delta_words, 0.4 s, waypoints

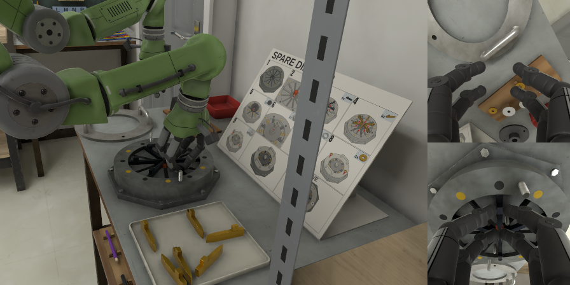R -56 407 721, -18 96 20, -75 -1 -67, 6, tips 19 -9 147, 18 13 147, -18 7 146, -18 -7 146. L -155 363 1060, 0 100 0, 23 0 97, 34, tips 18 25 147, 18 -25 147, -18 -25 147, -18 25 147. Base. Camera 472, 3 44 90, 100 -6 0

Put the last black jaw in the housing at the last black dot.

R right 5 up 29 near 21 tipaway 0 open 8t500496500i500503500m500505500r500494500 L right 0 close 1t500500500i500500500m500500500r500500500 B500500500
